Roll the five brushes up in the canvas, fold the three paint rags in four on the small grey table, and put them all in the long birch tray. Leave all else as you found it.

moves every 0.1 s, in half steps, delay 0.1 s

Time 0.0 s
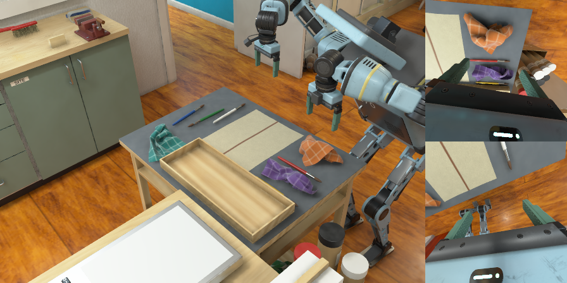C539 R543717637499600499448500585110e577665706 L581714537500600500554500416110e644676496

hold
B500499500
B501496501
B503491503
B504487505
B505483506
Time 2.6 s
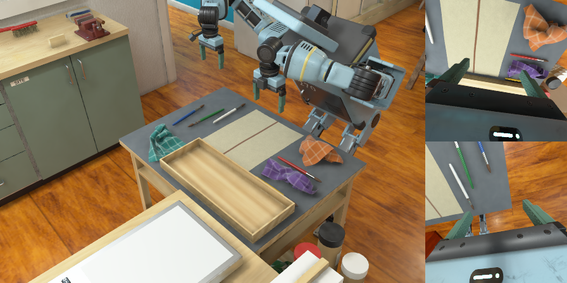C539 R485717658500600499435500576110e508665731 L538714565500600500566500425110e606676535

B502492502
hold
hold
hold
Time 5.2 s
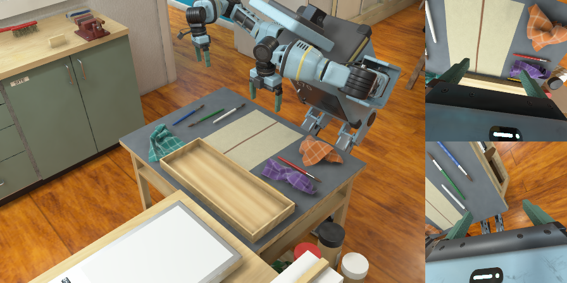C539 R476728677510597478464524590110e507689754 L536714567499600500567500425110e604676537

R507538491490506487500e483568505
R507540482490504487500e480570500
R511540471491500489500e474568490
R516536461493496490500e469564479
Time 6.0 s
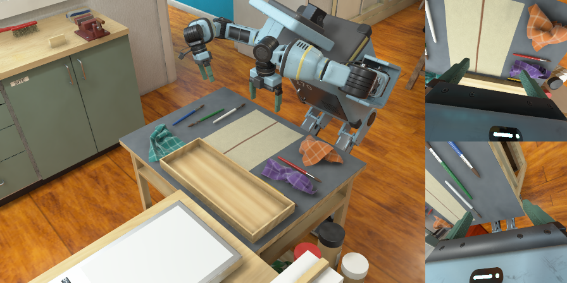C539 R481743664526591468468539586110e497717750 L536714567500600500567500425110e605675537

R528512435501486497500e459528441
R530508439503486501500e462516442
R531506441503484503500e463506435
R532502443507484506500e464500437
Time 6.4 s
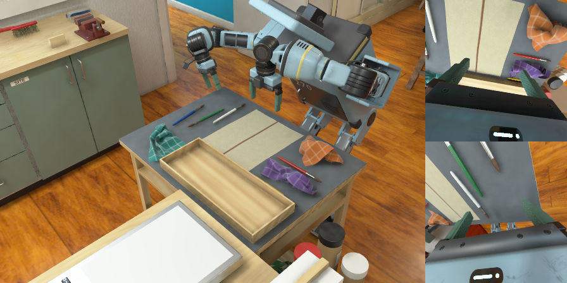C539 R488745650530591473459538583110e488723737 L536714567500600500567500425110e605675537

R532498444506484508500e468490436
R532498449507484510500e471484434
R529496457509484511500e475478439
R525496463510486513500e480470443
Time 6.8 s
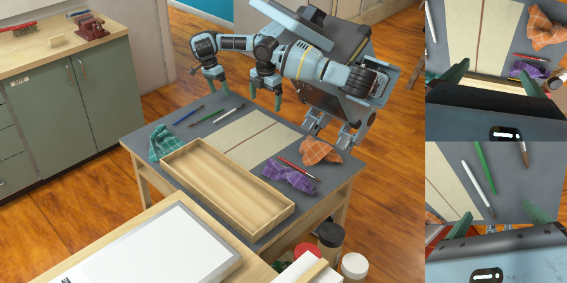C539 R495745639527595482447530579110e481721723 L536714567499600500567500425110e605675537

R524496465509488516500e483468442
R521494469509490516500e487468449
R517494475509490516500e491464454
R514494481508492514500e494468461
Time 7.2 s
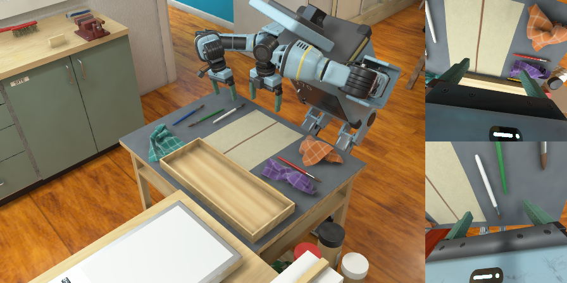C539 R501744631515598492436516575110e477713708 L536714567500600500567500425110e605675537

R512496482508492514500e496468465
R509496485506494515500e498470466
R508494488506496513500e498474475
R506496493504496509500e502478480
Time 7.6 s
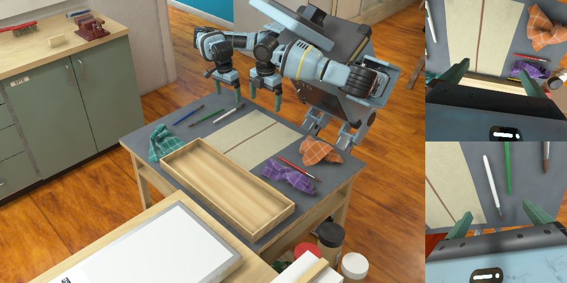C539 R503743628506600497432506573110e476707702 L536714567499600500567500425110e605675537

R504496494503496507500e502480484
R502500495503498507500
hold
hold
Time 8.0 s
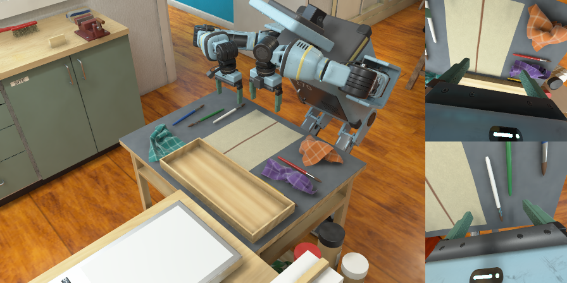C539 R503742627500600500430500572110e477704698 L536714567499600500567500425110e605676537

R500498500
hold
hold
hold
R500504500500500500497 L503504497500494500497
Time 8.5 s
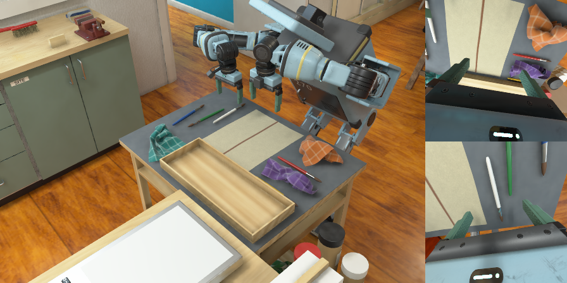C539 R503742627500600500430500572110e477703698 L536714567499600500567500425110e605675537

R500508500 L507508491500488500500
R500512500502500499497 L511512486500484500497
R500514500 L513512484500482500497
R500516500500500500497 L513514484500478500500
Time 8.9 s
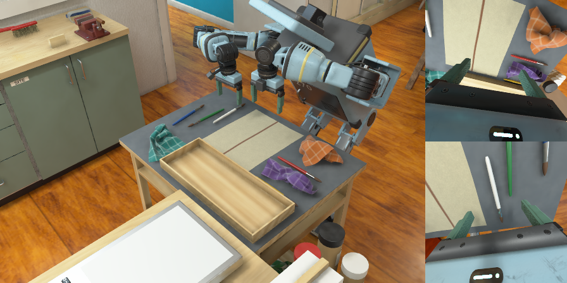C539 R503744627500600500430500572105e477704698 L538716565499600500573500432104e606676536

R500516500 L514516481500476500497
R500518500500500500497 L517518479500474500500
R500518500 L518518477500472500497
R500520500500500500497 L518520477500468500500
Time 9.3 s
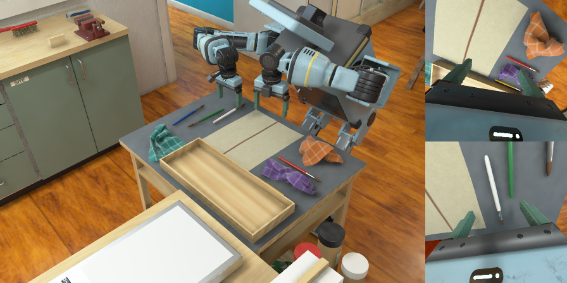C539 R503748627500600500430500572099e476706698 L541719560499600500585501447098e611677533

R500520500e500500504 L520522476500468500497
R500520500500500500497e501500502 L521522473500466500500
R500518500 L520522472500466500497
R501520502500500500497 L520522472500464500500
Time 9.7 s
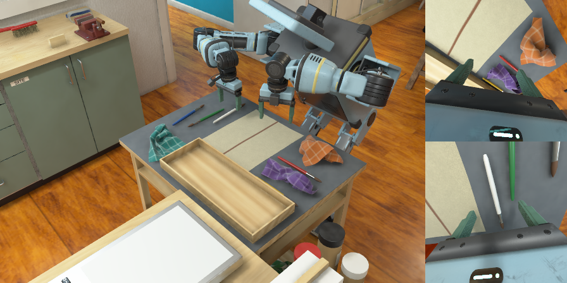C539 R503752627500600500430500572093e476707698 L545724555499600500595501470092e616679529

R500518500 L523524473500464500497
R500516500500500500497 L523524473500464500500
R500514500 L522524471500464500497
R500512500500500500497 L522524471499464498500e528506490
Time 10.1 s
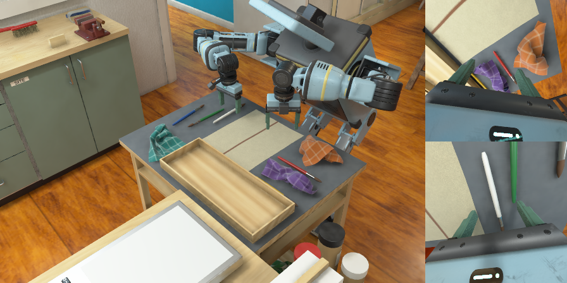C539 R503756627500600500430500572087e476709699 L550729549499600500600501497086e623681526

R500510500 L522524471500464500497e531504491
R500510500500500500497 L523522473500464500500e527504492
R500510500 L523524473500464500497
R500510500500500500497 L521522473500466500500
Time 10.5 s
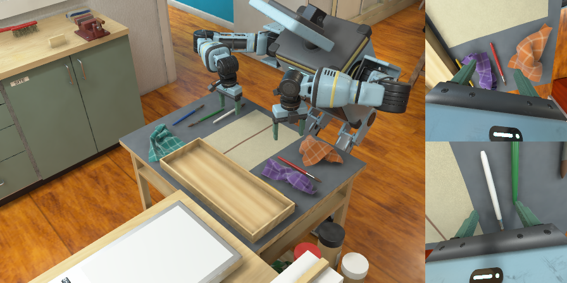C539 R503758627500600500430500572081e476710699 L555734543500600500597500524080e629683524

R500510500 L521522473500466500497
R500510500500500500497 L518520477500468500500
R500510500 L516520478500470500497
R500508500500500500497 L516518478500474500500
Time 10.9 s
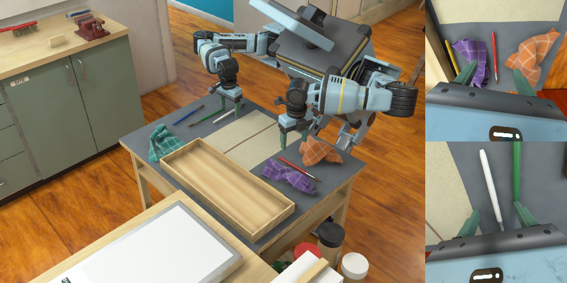C539 R503761627500600500430500572075e476711699 L560739537499600500588501547074e634685522

R500508500 L515516480500476500497
R500510500500500500497 L514514483500478500500
R500512500 L513514484499480498497
R502514499499498498497 L509512485499482498500
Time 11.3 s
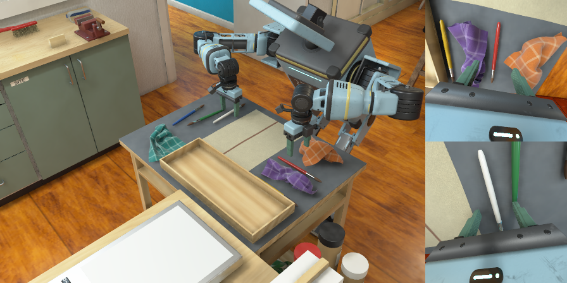C539 R503761627499600501431499572069e476711699 L563742534499600500578500562068e639688521

L506510489500486500497
R503514497498498496497 L503506492
L501502497500498500497
R505514496498500494497
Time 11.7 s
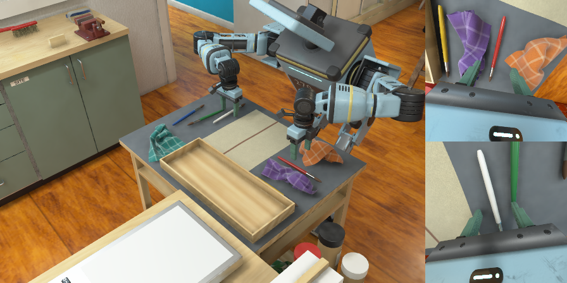C539 R503761627498600501430497572064e476711698 L565744532500600500573500569062e640689521

L497500499500500500497
R504516498498498494497 L497500499
L498500501500500500497
R500514500498500494497 L498500501
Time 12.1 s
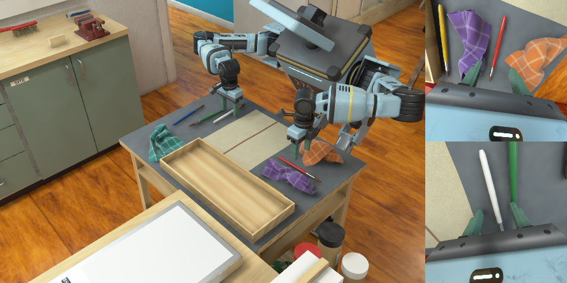C539 R503761627498600501430497571059e476711698 L565744531500600500572500569056e640689521

R502514499 L497500499500500500497
R504514498498500494497 L499500498
L499500498500500500497
R504514498498500494497
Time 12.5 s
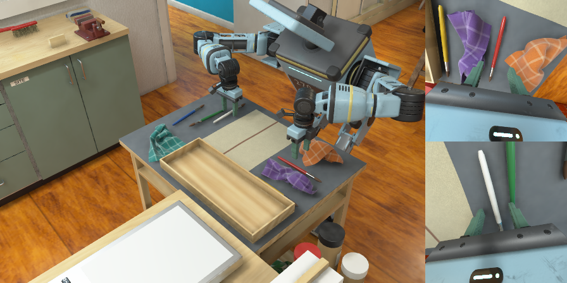C539 R503761627498600501430498572053e476711698 L565744532500600500572500569050e640689521

L497500497500500500497
R501514502498500496497 L497500499
L498500501500500500497
R500502500499500498497
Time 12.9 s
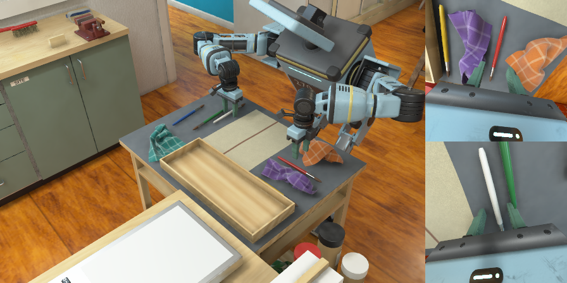C539 R503763626499600500430499571047e476712698 L564744531500600500572500569044e640689521

L500500500500500500497
R500502500500500500497
L500500500500500500497
R498502501500500500497
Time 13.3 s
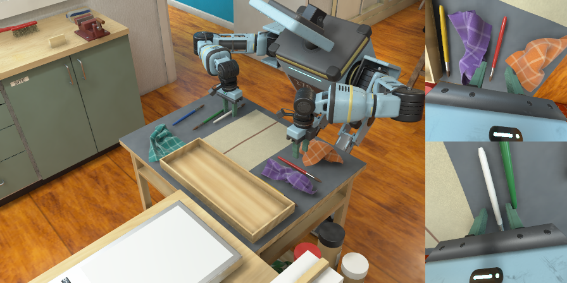C539 R503763627500600500430500571041e476712699 L564744531500600500572501569038e640689521

L500502500500500500497
R498502501500500500497
L500500500502500499497
R500502500500500500497
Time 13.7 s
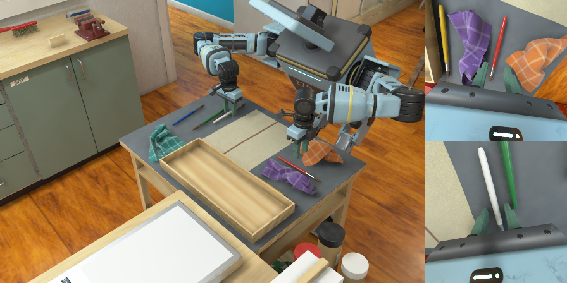C539 R503763627500600500430500571035e476713699 L565744531500600500572500569032e640689521

hold
R500502500502500499497
hold
R500502500500500500497
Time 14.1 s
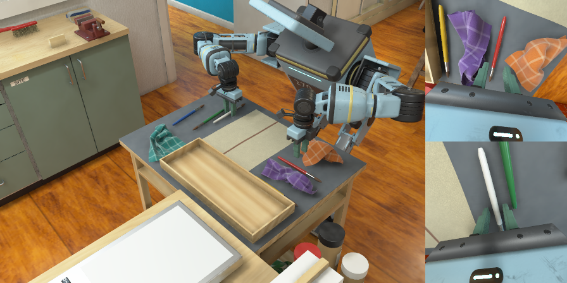C539 R503763627500600501430500571029e476712699 L565744531500600501572500569032e640689521

hold
R500502500500500500497
hold
R500502500500500500497
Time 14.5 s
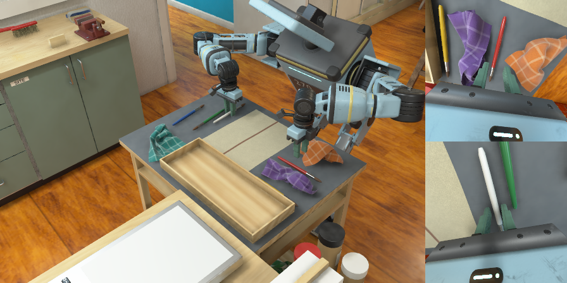C539 R503763627500600500430500571023e476713699 L565744531500600500572500569032e640689521

hold
R500502500500500500497
hold
R500502500500500500497
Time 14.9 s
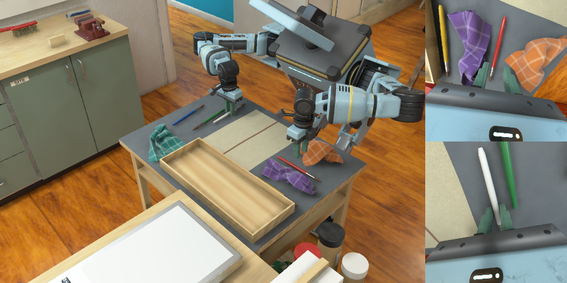C539 R503763627500600500430500571018e476713699 L565744531500600500572500569032e640689521

hold
R500502500500500500497
hold
R500502500502500499497
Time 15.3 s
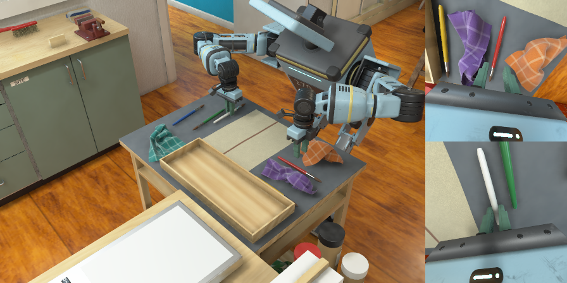C539 R503763627500600500430500571012e476713699 L565744531500600500572500569032e640689521

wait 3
R500502500500500500497
hold
hold
R498490501
R498480501 L500500500500500500497
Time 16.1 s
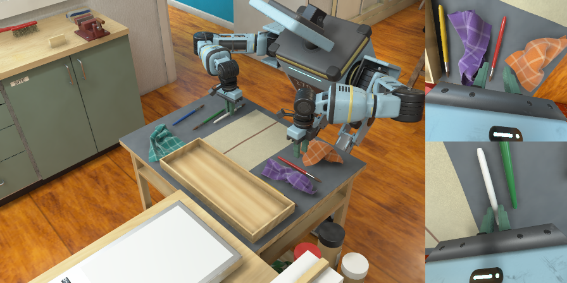C539 R503763627500600500430500572011e476712699 L565744531500600500572500569032e640689521

R500470500 L500500500
R502464499
R499464498
R499470498500498500500
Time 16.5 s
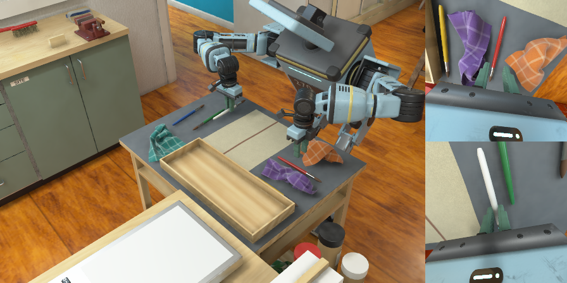C539 R503756627500600500430500572011e476709698 L565744531500600500572500569029e641689521

R506478493500492500500
R512486488500486500500 L500500500500500500497
R518490481500478500500e499488478 L500500500500500500497
R520490476500472500500
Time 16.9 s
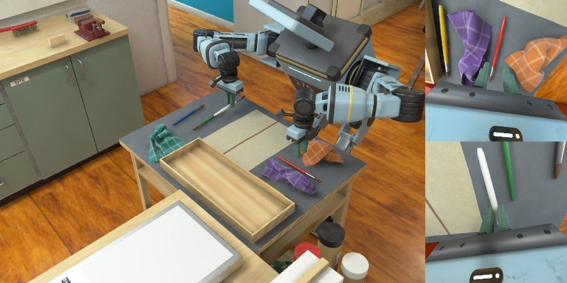C539 R505752625500600500426500568011e476708696 L565744531500600500572500569026e640689521

R523490473500468500500
R527492471500466500500
R528490470500464500500 L500504500
R529492468499462498500 L499506498
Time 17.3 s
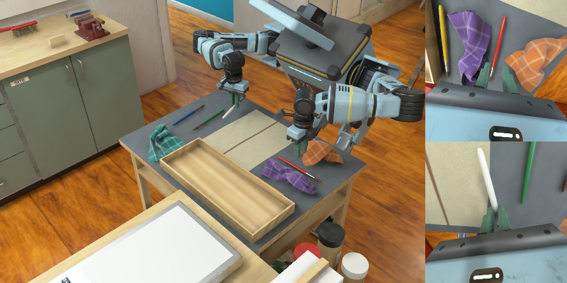C539 R510750620500600500413499549011e476706689 L565744531500600500572500569026e640689521

R529494468499462498500 L499510498
R529494468500464500500 L500510500
R528494470500464500500 L500512500
R527496471498464501500e508490464 L500514500
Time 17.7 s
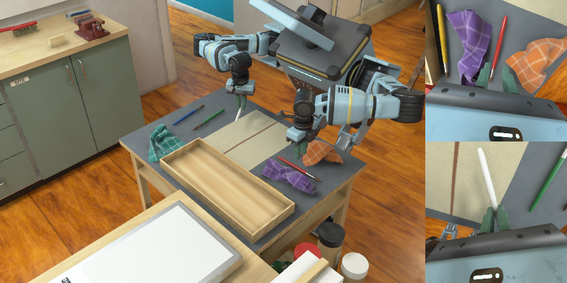C539 R516748613500600501403500523011e478706679 L564746531500600500573500569026e640689520

R526502474498466501500 L500516500
R524504474500468500500 L500514500
R523506473499466498500 L499514498
R525508472499466498500 L499518498
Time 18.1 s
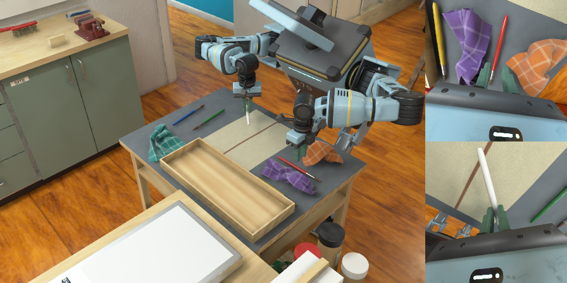C539 R522748607499600500400499496011e480705671 L564749531500600500572500569026e640691520

R526510474500464500500 L500518500
R526510474500464500500 L500518500
R525512472498466501500 L499518498
R525512472498466501500 L499516498
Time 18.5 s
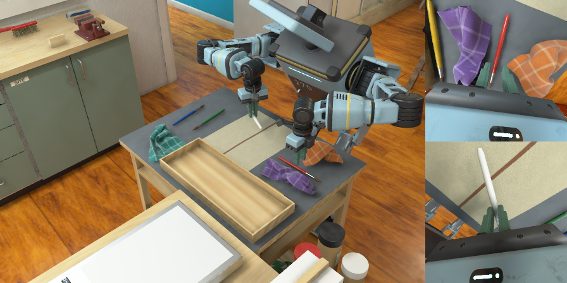C539 R528750601500600500406500467011e483707661 L564753531500600500572500569026e640693519

R524514474500468500500 L500516500
R521514478500470500500 L500516500
R519514479500474500500 L500516500
R518512481500476500500 L498512501
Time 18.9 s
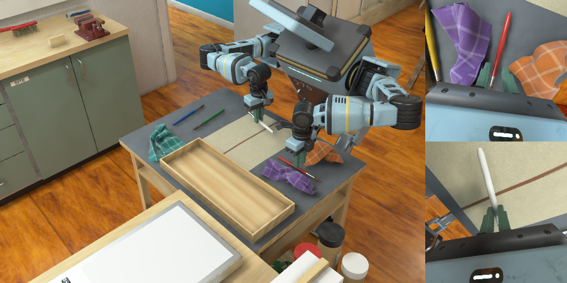C539 R533753596499600500415500448011e485709656 L564756531500600500572500569026e640695519

R515512485500480500500 L500512500
R510514489500484500500e506504489 L500512500
R506514493e501502497 L500512500
R502514499 L500510500
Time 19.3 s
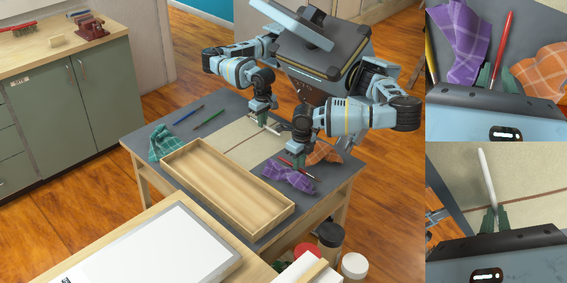C539 R536756592499600500424500435011e488710652 L564759531500600500572500569026e639696519

R500516500 L500510500
R500518500 L500510500
R500516500 L500510500
R500514500500498500500 L500508500
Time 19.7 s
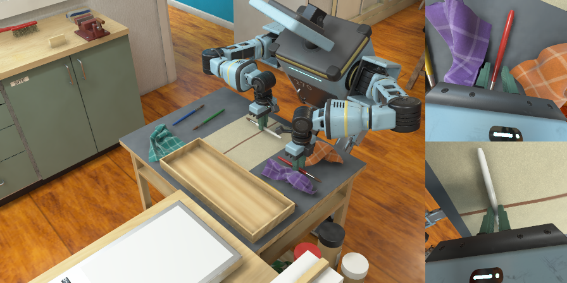C539 R536759592499600500424500434011e488712652 L564761531500600500572500569026e639696519

R500512500 L500506500
R500510500 L500506500
R500506500
hold
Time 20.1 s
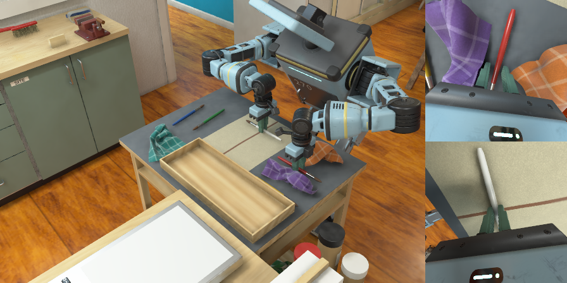C539 R536762592499600500425500434011e488713652 L564763531500600500572500569026e639697518

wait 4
L501500502
hold
hold
hold
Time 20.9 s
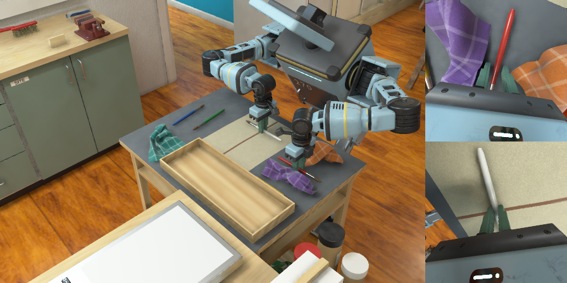C539 R536762592499600500425500434011e488714652 L564763531500600500572500569026e639697518

L500500500500500500497
R500502500500500500508
L500500500500500500497
hold
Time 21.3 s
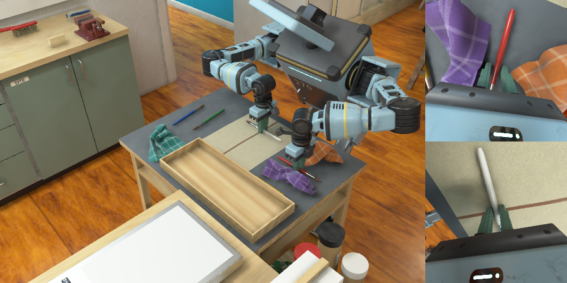C539 R536762592499600500425500434018e488714652 L564763531500600500572500569020e639697518

L500500500500500500497
hold
L500500500500500500497
hold
